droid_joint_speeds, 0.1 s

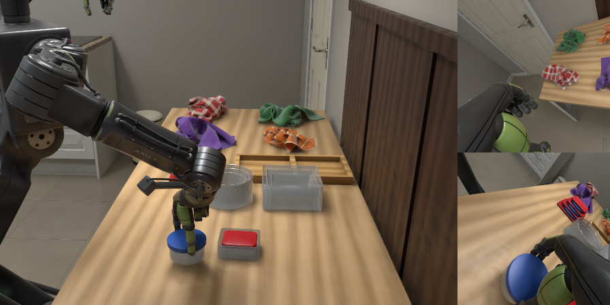R joints 76 119 -109 94 135 -69 -114, 140 -536 67, -1 1 -100, 36 93 1, 76, tips 15 1 125, 24 92 125, 6 93 126, -10 41 57, -21 40 52. L joints 118 75 -69 107 91 -102 32, 397 370 446, 0 0 -100, -100 0 0, 55, tips 15 -12 124, 21 -82 126, 4 -82 125, -12 -83 122, -27 -84 109. Torso joints 428. Base. Camera -322 -1259 591, 58 73 -37, 78 -62 0

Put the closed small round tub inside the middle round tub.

[-0.18, 0.16, 0.73, 0.43, -0.10, -0.16, 0.68, 0.36, 0.000, 0.000, 0.000, 0.000, 0.000, 0.000, 0.000, 0.000, 0.000, 0.000, 0.000, 0.000, 0.000, 0.000, 0.000, 0.00, 0.00, 0.00, 0.00, 0.00, 0.00, 0.00, 0.43, 0.000, 0.000, 0.000, 0.000, 0.000, 0.000, 0.000, 0.000, 0.000, 0.000, 0.000, 0.000, 0.000, 0.000, 0.000, 0.000, 0.000, 0.000, 0.00]
